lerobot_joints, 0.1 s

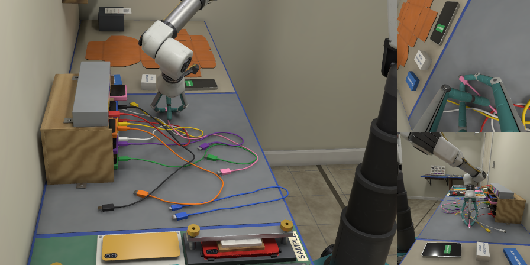R joints 59 55 -86 78 -127 92 141, 442 -495 861, -20 -54 -82, 29 77 -57, 37, tips 0 53 154, 10 2 198, -11 2 198. Torso joints 518. Base. Camera 1068 762 1596, -44 -74 -50, -87 48 5
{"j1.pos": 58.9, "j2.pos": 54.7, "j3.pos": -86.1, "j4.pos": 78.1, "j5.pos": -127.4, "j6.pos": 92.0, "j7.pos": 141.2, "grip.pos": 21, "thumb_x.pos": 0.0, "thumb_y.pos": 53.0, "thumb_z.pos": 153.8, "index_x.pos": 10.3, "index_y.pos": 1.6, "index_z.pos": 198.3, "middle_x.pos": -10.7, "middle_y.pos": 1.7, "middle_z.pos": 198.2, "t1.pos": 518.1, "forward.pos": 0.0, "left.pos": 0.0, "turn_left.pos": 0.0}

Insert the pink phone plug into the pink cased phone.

{"j1.pos": 58.6, "j2.pos": 54.8, "j3.pos": -86.2, "j4.pos": 78.0, "j5.pos": -127.5, "j6.pos": 91.7, "j7.pos": 141.2, "grip.pos": 12, "thumb_x.pos": 0.0, "thumb_y.pos": 53.1, "thumb_z.pos": 153.8, "index_x.pos": -4.7, "index_y.pos": -0.4, "index_z.pos": 192.3, "middle_x.pos": 4.3, "middle_y.pos": -0.3, "middle_z.pos": 192.2, "t1.pos": 518.0, "forward.pos": 0.0, "left.pos": 0.0, "turn_left.pos": 0.0}
